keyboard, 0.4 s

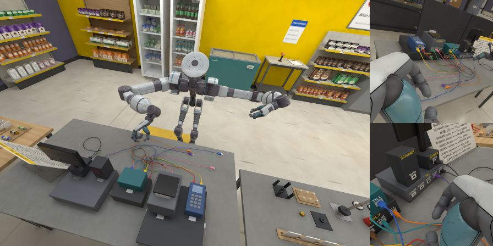R -255 851 700, 16 80 -57, -98 7 -18, 13, tips 24 35 133, 26 82 135, 9 54 93. L 584 667 900, -68 64 35, 45 -1 89, 10, tips 24 -37 133, 26 -80 135, 9 -54 93. Base. Camera 1013, 6 67 74, 100 -9 0

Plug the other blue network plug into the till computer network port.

R> d94 w12 k2 q9
